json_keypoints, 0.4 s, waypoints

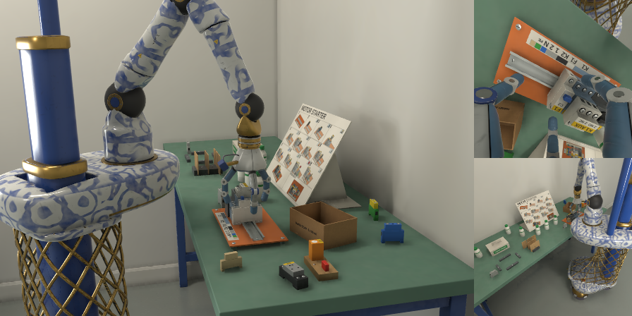R 200 -329 84, -1 3 -100, 58 82 2, 101, tips 0 -60 147, 50 29 147, -50 28 147. Base. Camera -753 -1193 516, 71 67 -24, 68 -73 -2
{"arm": {"points": [201.5, -333.0, 203.7, 165.6, -378.2, 82.4, 235.2, -279.6, 85.1], "thumb": [0.0, -59.6, 146.9], "index": [49.8, 29.3, 146.7], "middle": [-50.1, 28.5, 147.1]}, "base": [0.0, 0.0, 0.000]}

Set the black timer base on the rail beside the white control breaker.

{"arm": {"points": [199.1, -339.6, 260.4, 157.5, -380.4, 139.7, 237.6, -291.5, 141.3], "thumb": [0.0, -57.2, 146.7], "index": [49.9, 29.4, 146.6], "middle": [-50.3, 28.8, 147.1]}}
